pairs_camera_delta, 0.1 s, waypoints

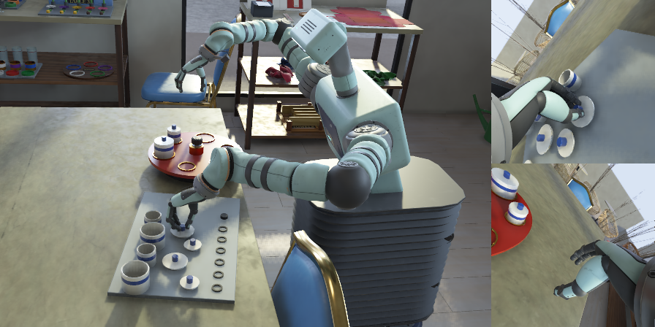R -182 -251 1723, -7 88 48, -97 6 -25, 57, tips 13 4 105, 17 74 105, 3 74 105. L -152 148 1240, -7 88 48, 99 2 10, 6, tips 13 -30 105, 18 -49 106, 4 -49 105. Base. Camera 765, 7 -88 -48

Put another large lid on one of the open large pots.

R: position x=+0 y=+0 z=+0 grip=+1 thumb thumb_x=+0 thumb_y=-1 thumb_z=+0 index index_x=+0 index_y=+0 index_z=+0 middle middle_x=+0 middle_y=+0 middle_z=+0 | L: position x=+0 y=-30 z=-19 rotation rx=+0.0 ry=+0.2 rz=+0.4 grip=-6 thumb thumb_x=+1 thumb_y=-9 thumb_z=-3 index index_x=-1 index_y=+7 index_z=-2 middle middle_x=+0 middle_y=+4 middle_z=-2 | base forward=+0 left=+0 turn_left=+0.0
